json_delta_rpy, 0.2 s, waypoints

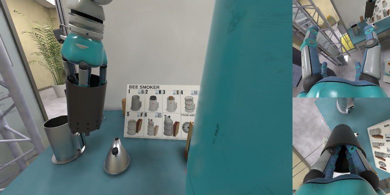R 382 -224 330, 30 4 -95, -62 -75 -23, 19, tips 0 -6 127, 15 0 129, 0 26 131, -15 0 129. L 339 428 421, 56 -82 -14, -78 -57 26, 126, tips 0 73 123, 73 0 123, 0 -73 123, -73 0 123. Base. Head -60 20. Camera 123 -81 408, 47 -81 -34, -87 -50 0

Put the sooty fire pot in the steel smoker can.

{"right": {"position": {"x": -0.7, "y": 0.0, "z": 0.6}, "rotation": {"roll": 0.0, "pitch": -0.1, "yaw": 0.0}, "grip": 1.00, "thumb": {"thumb_x": 0.0, "thumb_y": -89.0, "thumb_z": -19.1}, "index": {"index_x": 80.4, "index_y": 0.0, "index_z": -21.3}, "middle": {"middle_x": 0.0, "middle_y": 71.2, "middle_z": -25.5}, "ring": {"ring_x": -79.4, "ring_y": 0.0, "ring_z": -20.0}}, "left": {"position": {"x": -0.7, "y": 0.0, "z": 0.2}, "rotation": {"roll": 0.0, "pitch": -0.1, "yaw": 0.0}}, "base": {"forward": 7.1, "left": 0.0, "turn_left": 0.0}}
